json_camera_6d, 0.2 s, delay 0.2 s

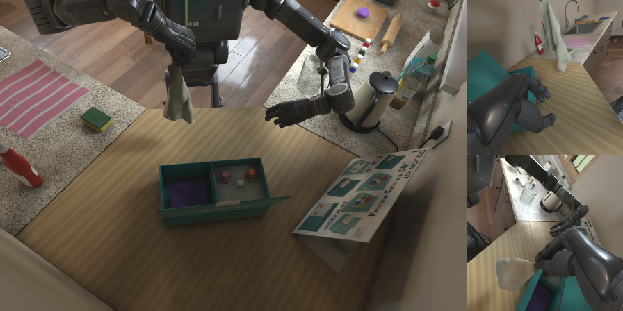R -147 -257 832, -12 52 85, 95 -17 25, 0, tips 16 43 125, 27 48 125, 8 52 127, -10 43 56, -22 42 51. L 139 -134 1033, -44 19 88, 87 -13 47, 31, tips 15 -24 124, 23 -70 125, 6 -70 125, -10 -40 66, -22 -39 60. Base. Camera 988, 12 -52 -85
{"right": {"position": [-0.147, -0.257, 0.832], "rotation": [-0.275, -0.837, 0.473, 0.953, -0.174, 0.246], "gripper": 0.000, "thumb": [0.016, 0.043, 0.125], "index": [0.027, 0.048, 0.125], "middle": [0.008, 0.052, 0.127], "ring": [-0.010, 0.043, 0.056], "little": [-0.022, 0.042, 0.051]}, "left": {"position": [0.139, -0.134, 1.033], "rotation": [-0.206, -0.973, 0.106, 0.874, -0.134, 0.466], "gripper": 0.031, "thumb": [0.015, -0.024, 0.124], "index": [0.023, -0.070, 0.125], "middle": [0.006, -0.070, 0.125], "ring": [-0.010, -0.040, 0.066], "little": [-0.022, -0.039, 0.060]}, "base": [0.000, 0.000, 0.000]}

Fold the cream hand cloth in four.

{"right": {"position": [-0.146, -0.266, 0.828], "rotation": [-0.419, -0.800, 0.429, 0.900, -0.301, 0.316], "gripper": 0.000, "thumb": [0.019, 0.072, 0.111], "index": [0.019, 0.035, 0.119], "middle": [0.004, 0.036, 0.117], "ring": [-0.010, 0.042, 0.056], "little": [-0.021, 0.041, 0.051]}, "left": {"position": [0.119, -0.144, 1.010], "rotation": [-0.251, -0.964, -0.091, 0.783, -0.257, 0.566], "gripper": 0.032, "thumb": [0.015, -0.023, 0.124], "index": [0.024, -0.070, 0.125], "middle": [0.006, -0.070, 0.125], "ring": [-0.010, -0.040, 0.067], "little": [-0.021, -0.039, 0.060]}, "base": [0.000, 0.000, 0.000]}
